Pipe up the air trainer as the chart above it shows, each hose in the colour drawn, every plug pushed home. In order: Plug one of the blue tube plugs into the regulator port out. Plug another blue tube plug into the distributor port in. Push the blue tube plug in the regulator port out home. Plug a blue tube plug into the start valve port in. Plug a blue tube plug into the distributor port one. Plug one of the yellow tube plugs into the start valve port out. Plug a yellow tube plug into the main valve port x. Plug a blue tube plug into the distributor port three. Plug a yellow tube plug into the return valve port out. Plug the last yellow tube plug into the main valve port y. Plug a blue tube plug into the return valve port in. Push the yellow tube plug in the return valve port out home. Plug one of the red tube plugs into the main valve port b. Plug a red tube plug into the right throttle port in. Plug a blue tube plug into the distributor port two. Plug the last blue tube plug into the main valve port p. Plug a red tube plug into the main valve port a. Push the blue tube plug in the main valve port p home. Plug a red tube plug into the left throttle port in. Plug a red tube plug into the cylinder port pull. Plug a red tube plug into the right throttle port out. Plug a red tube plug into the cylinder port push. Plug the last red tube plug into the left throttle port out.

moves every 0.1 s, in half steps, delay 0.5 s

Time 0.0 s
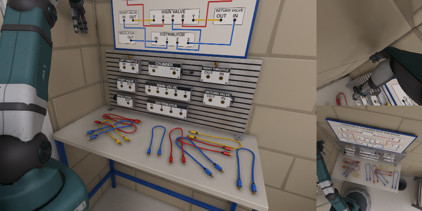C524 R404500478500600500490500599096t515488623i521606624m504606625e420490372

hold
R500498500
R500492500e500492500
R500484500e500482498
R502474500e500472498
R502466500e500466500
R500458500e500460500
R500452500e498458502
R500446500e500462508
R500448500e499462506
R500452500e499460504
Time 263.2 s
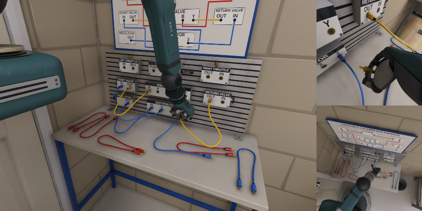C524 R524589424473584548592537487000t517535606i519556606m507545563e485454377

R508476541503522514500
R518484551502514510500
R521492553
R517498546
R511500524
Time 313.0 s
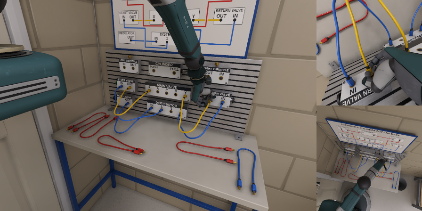C524 R563575435584551518446579527001t518534606i519556608m507544565e487463379

hold
hold
R503496505502500498500
R499496496t499515492i502486491
R499496496t500505497i501495497
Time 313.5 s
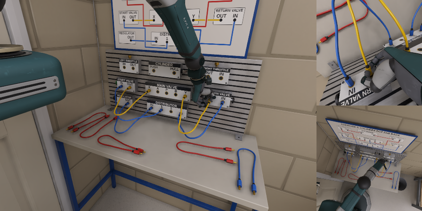C524 R563575436584551519445579527001t521534605i519556607m507545563e487465379

R500498498500502500500t501499500i500501500
R502498498t500497500i499503499
Rt500495500i499504499
Rt498494501i499508499m500499505
Rt497494501i499506500m500500506
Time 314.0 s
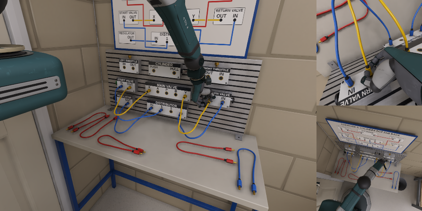C524 R563575436584551519446580527001t521534606i520556608m507545563e486463379

R502500498t497498500m500500507
Rt498502500i499501501m500500506
Rm500499505
R498500502
hold
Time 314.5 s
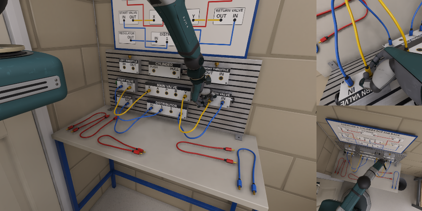C524 R562575436584551519446580527012t520527607i518564607m507544567e486463379

hold
R491488498
R483472495500498500500t499499500
R487454496
R496444499i500501500
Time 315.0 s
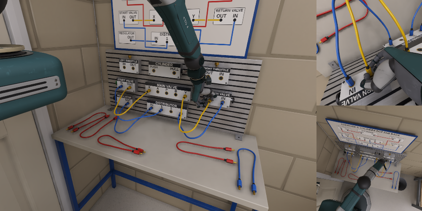C524 R563575436584551519446580527010t518529607i517565608m507543574e486463379

R502438502
R502442502
R502462500
hold
R502500500
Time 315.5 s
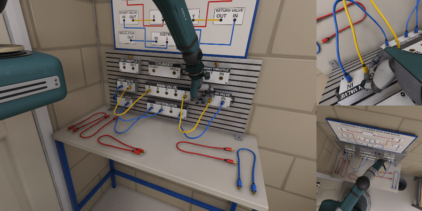C524 R560566435584550519446580527011t517528607i517565608m507543574e484455378

hold
R500504500
R500522498
R499544496t500501500i500499500
R497556495
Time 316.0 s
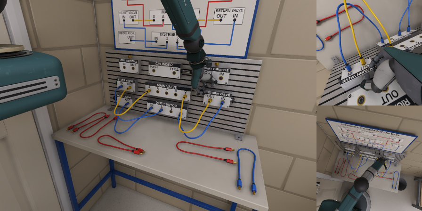C524 R561559435584551519446580527011t517528607i517566608m507543574e483450376

R497556495
R502546498
R508536500500502500500
R513522502
R513512502
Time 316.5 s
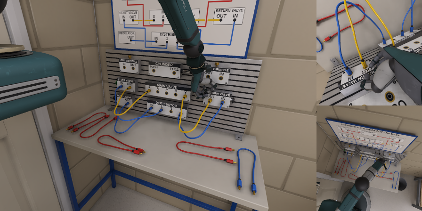C524 R560565435584551519446580527011t517528607i517566608m507543574e484453377

hold
hold
hold
Rt501504500i501495500
hold
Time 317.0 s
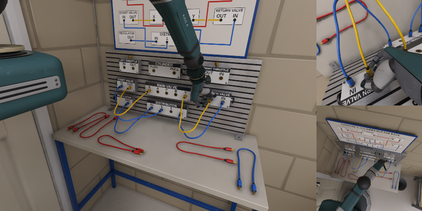C524 R562574434584551518446580527010t517529607i517565608m507543574e486462378

Ri500495500
Rt500503500i500495500
Ri501495500
Rt499499499i500499499
Rt500505496i501493496m500500499
Rt502513492i503487491m500500497
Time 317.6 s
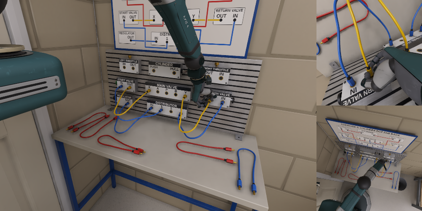C524 R563575435584551518446580527004t518532607i518561608m507543574e487462378

Rt503519489i504482488
R500500500m500500497
Rt502519489i504481488m500500497
Rm500500497
Rm500500497
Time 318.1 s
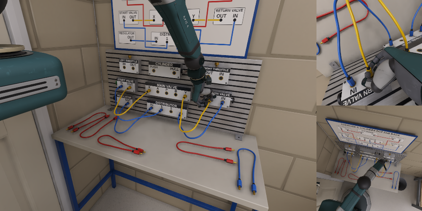C524 R563575435584551518446580527001t518534606i518557607m507543573e487462378

Rm500500497
hold
R500500502m500500497
R501500506
R504500509
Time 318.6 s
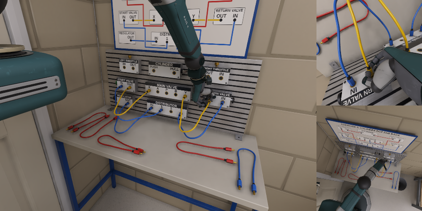C524 R563575435584551518446580527000t518535605i519557607m507543568e487463378

R504500511t502518489m500501499
R507498515
R507498517
R509498516t501518490m500501499
R507498517502498498500
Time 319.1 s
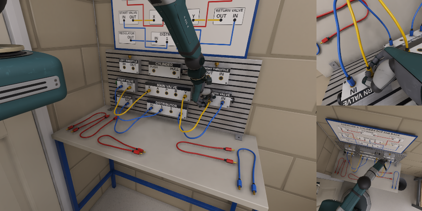C524 R563575435584551518446579527000t518535605i519557607m507543564e487463379

hold
hold
R506496509
R503496505t500514493i503486492
Rt500505498i501495498
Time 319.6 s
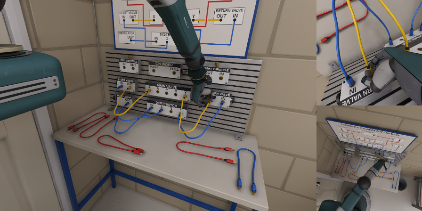C524 R563575436584551518446579527000t520535605i519556607m507545563e487464379

R504496507500502500500t500499500i500501500
R505496507t500497500i500503499
Rt499495500i500504499
R504500501t497493502i499508500m500499505
Rt496493502m500499506
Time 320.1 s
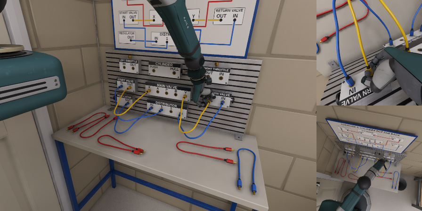C524 R563575436584551519446580527001t520535605i519556608m507545563e487464379

R506500499t497498501i499504501m500499511
R504500497t499502499m500500508
R497496495t500503499m499502509
R487492488m499501507
R478488482500500500500m500500502
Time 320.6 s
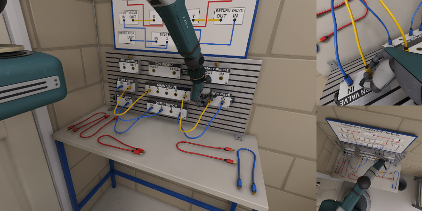C524 R563575437584551519446580527012t519527607i518564608m507544566e486464379

R475482476t500499500m500500498
R473476467m500500498
R473472458500502500500i500501499m500500498
R472470453500504500500
R475470454
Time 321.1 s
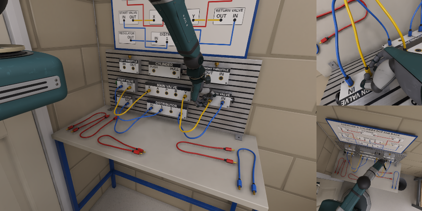C524 R560573434584551519446580527011t518529606i518566608m506544578e486460378

R484480471
hold
hold
hold
R521488482504514501500
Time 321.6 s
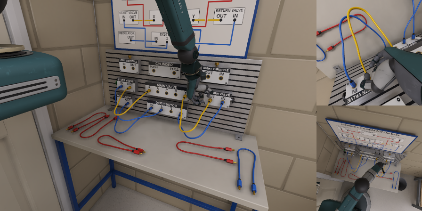C524 R554567425585550518447580528012t518528606i518566607m506544575e483449375

R542474463511528504500
R552468455515536503500
R552468455515536503500
R552468455515534503500
R552468455515534503500
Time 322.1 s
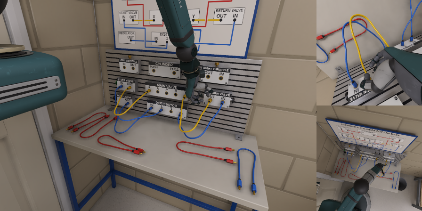C524 R553565422585551517447580529012t518528606i518566607m506544575e482445373

R554468453515534503500
R556468452515534503500
R554468453515534503500
R554468453516534501500
R552470453516534501500
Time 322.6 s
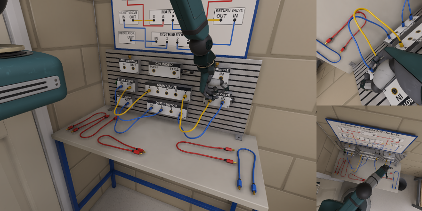C524 R567556409585553494459572556012t518528606i518566607m506544575e486441365

R550476455516532501500
R541488459518532500500
R531504463520532500500
R517526472520530500500
R504548479522528500500
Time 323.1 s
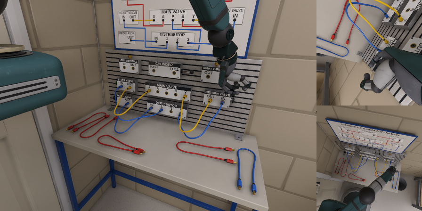C524 R580549397580556478476563574012t518528606i518566607m506544575e489440359

R489570488524528497500
R476588494526526497500
R471596498528526496500
R469598498528524498500
R467600498528524498500
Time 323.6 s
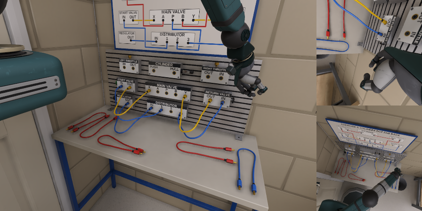C524 R587552388571562466502547588012t518528606i518566607m506544575e493443354

R467600500528522498500
R467598500528522498500
R470596502528522498500
R478590513524516499500
R491582524518510498500
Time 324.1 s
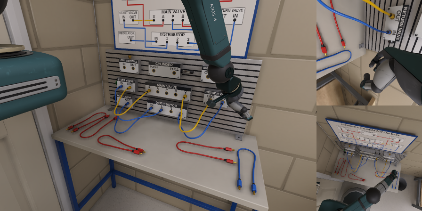C524 R580577386563569466524524594012t518528606i518566607m506544575e499457357

R505568536510502498500
R512554540504496499500
R510530529500496500500
hold
R499498504
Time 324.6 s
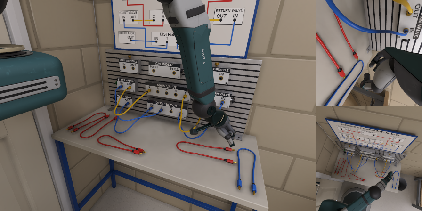C524 R574601388559576473540502592012t518528606i518566607m506544574e502477360

hold
hold
hold
R505514515500498500500
R510526529502496498500
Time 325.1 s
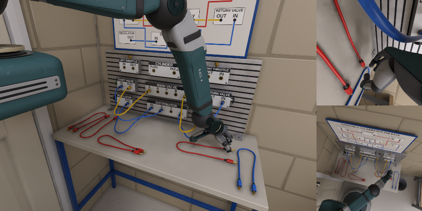C524 R576608394559576475538501592012t518528606i518566607m506544574e501487362

R512532528
R508528521
R502524512500498500500
R499518506
R500510502
hold
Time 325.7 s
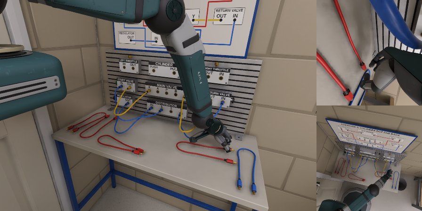C524 R577611397560576476537501593012t518528606i518566607m506544574e501491363

hold
Rt500505501i500496501
hold
Ri500496500
Ri500495500
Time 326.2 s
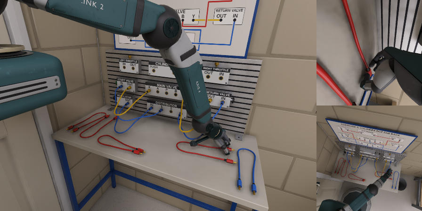C524 R578616400561576476536500593012t518528606i518566607m506544574e499498363

Ri501495500
Rt501501500i501495500
Ri500499500
Rt501506496i501493496m500500498
Rt502514492i503487492m500500497
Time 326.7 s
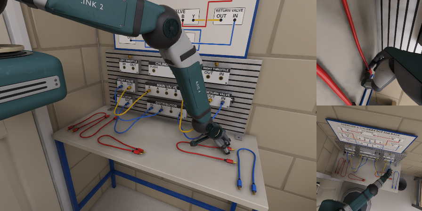C524 R578616400561576476536500593006t517532607i518563608m506544574e499498363

Rt502519489i504482488m500500497
Rt502517490m500500497
Rt502518490i500482489m500500497
Rm500500497
Ri503482489m500500497
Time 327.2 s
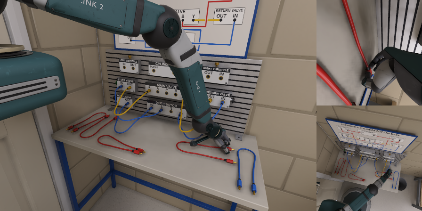C524 R578616400561576476536500593002t518534605i519559607m506544573e499498363

Rm500500497
hold
R499500496m500500497
R495486487
R491468475498502500500t502516490i503483489m500500497
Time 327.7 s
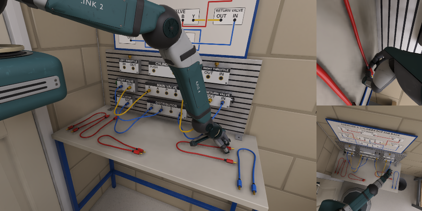C524 R578616400561576476536500593000t518536605i519558607m506544568e499498363

R483448456492500502500t501512493i502486492
R474440442484496503500t500508496i501490495m500501498
R469442445476488503500t501509495i502489494
R467448458471482506500t501512494i502487492
R469452465469478506500t501514492i503485491
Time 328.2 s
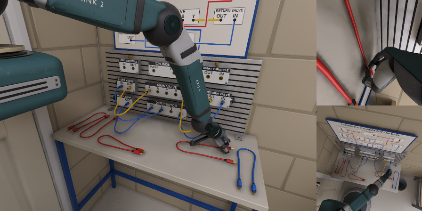C524 R577613398560576476536501593000t518536605i519558607m506544564e500493363

R469454467469476506500t501516491i502484489
R469456467469476508500t502518489i504482488
R469456469471476510500i504482488
R469456469471474510500t501519489i504481488
R469456469471474510500
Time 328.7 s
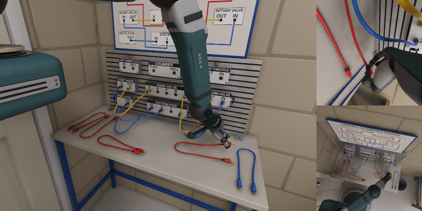C524 R569599386562572468525521595001t519535606i519558607m506545562e501472360

R469456476473472509500
R467456486475470509500
R464456505477468509500
R464458525481468508500
R466464556487468507500
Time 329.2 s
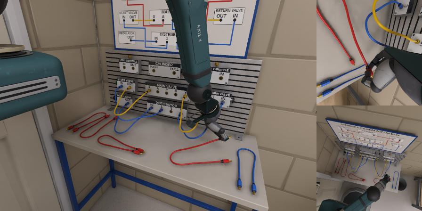C524 R560588378565567464501546589001t519535606i519557607m506545562e498456358

R467470582491470504500
R467474598493470504500t500516491i503484489
R463478603493470504500t499512494i502487492m500501499
R457482602492468502500t499509496i502489494
R448488598492468502500t500511494i501487492
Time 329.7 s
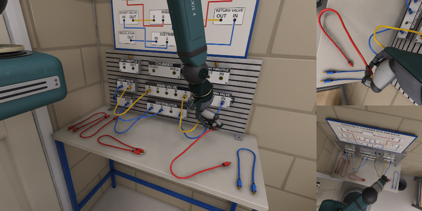C524 R551577383570565471474561575001t519535606i519557608m506545562e491444360

R438496590490466502500t502513493i500486491m500500501
R433504583488464502500t501512494i500487492
R429508575488464502500t502514493i502486491
R426510570488464502500t502516491i503484489
R426512570488464502500t502518490i501482488
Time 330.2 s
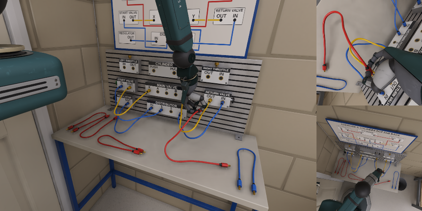C524 R543572406574565486456564562001t517535606i521557608m506546561e484442369

R432512571490466502500t501516492i503484490
R461508569494474501500t501514493i503486491
R491504565496486501500t500511494i502487492
R510502559t500508496i502490494
R516500550
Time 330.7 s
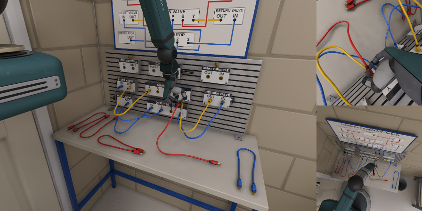C524 R526573427575566504438568538001t518535606i518557608m506546562e475443380

R510498531
hold
hold
R500500500
hold
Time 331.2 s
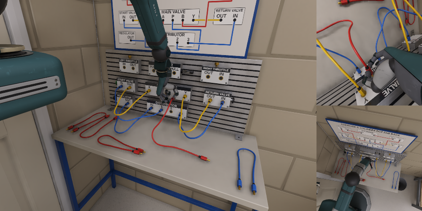C524 R521575445573568512432569525001t518535606i521557608m506546562e470451388

hold
hold
hold
hold
hold
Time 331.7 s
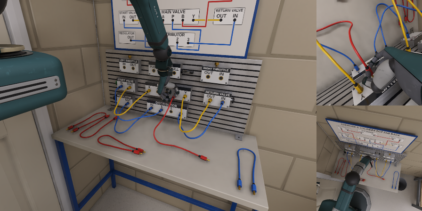C524 R521575447573568512432569525002t518535606i520557608m506546562e470452389

hold
hold
hold
hold
hold
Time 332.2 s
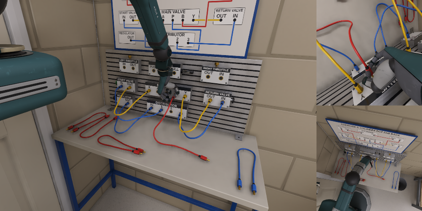C524 R521575447573568512432569525002t518535606i520557608m506546562e470452389

hold
hold
hold
hold
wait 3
Rt502509497m500499500
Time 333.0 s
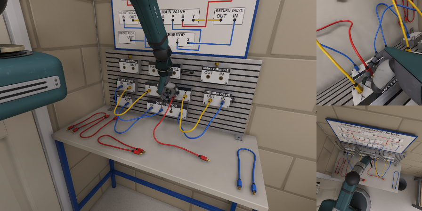C524 R521575447573568512432569525002t518535606i520557608m506546562e470452389

hold
hold
hold
hold
hold
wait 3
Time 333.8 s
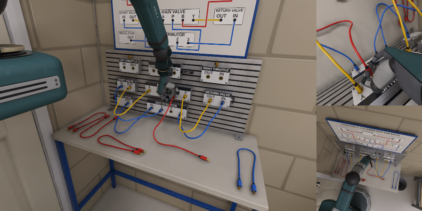C524 R521575447573568512432569525001t519534607i520557608m506545562e470452389

hold
hold
hold
R500500508496502503500
R499500516495504505500
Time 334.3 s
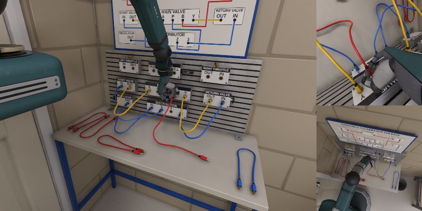C524 R521575447573568512432569525001t519534607i520557608m506545562e470452389

R501500516497504505500
R502500510
R504498507
R504498507
R504500507
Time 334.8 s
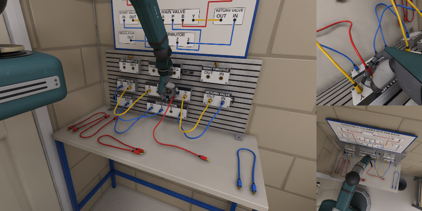C524 R521575448572569511431568525001t519534607i520557608m506545562e470453389

R504500507
hold
Rt500511494i501490494
Rt500513493i501488493
Rt500515491i501486491
